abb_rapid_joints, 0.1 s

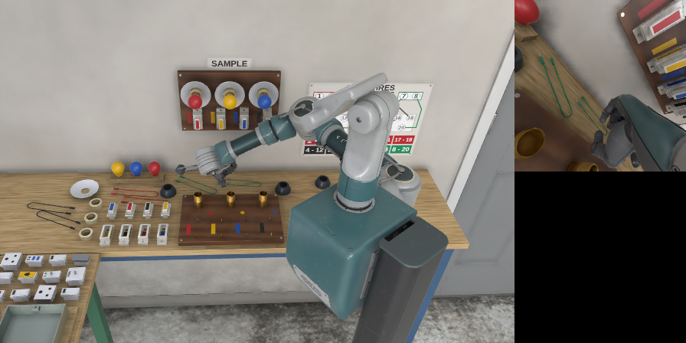R joints 92 12 -120 73 -120 87 -79, 639 -101 926, -11 -31 -95, 80 -59 10, 7, tips 17 31 106, 18 63 108, 6 44 74, -10 40 66, -21 39 59. Torso joints 751. Base. Camera -332 578 1916, 60 -50 -63, -62 -78 3
MoveAbsJ [91.7,12.2,-120.0,73.3,-120.0,86.9,-79.0], vmax, fine, tool0;
g_MoveTo 7.0;
Set_thumb [17.5,31.1,106.1];
Set_index [18.2,62.5,108.1];
Set_middle [5.9,43.7,74.0];
Set_ring [-9.8,40.1,66.2];
Set_little [-21.2,38.7,59.2];
Set_torso [750.9];
Set_base [0.0,0.0,0.0];

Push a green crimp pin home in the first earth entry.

MoveAbsJ [87.0,12.1,-118.4,62.3,-123.4,81.4,-85.3], vmax, fine, tool0;
Set_thumb [17.6,31.0,106.2];
Set_index [18.2,62.6,108.1];
Set_ring [-9.8,40.1,66.3];
Set_little [-20.9,38.8,59.3];
Set_torso [752.0];
Set_base [-0.1,-0.2,0.0];
